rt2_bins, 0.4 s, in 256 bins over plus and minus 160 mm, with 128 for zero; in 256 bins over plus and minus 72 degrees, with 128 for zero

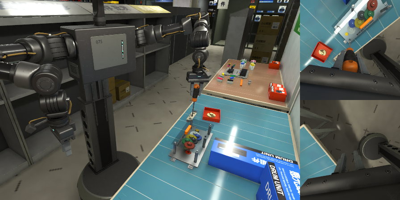R 391 -390 181, 0 0 -100, -100 0 0, 24. L 507 287 247, 1 -1 -100, -64 -77 0, 32. Base. Camera 979 -535 661, -64 63 -45, 70 72 2

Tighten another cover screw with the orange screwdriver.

0 128 128 128 128 128 128 199 140 121 136 128 128 164 252 128 128 128
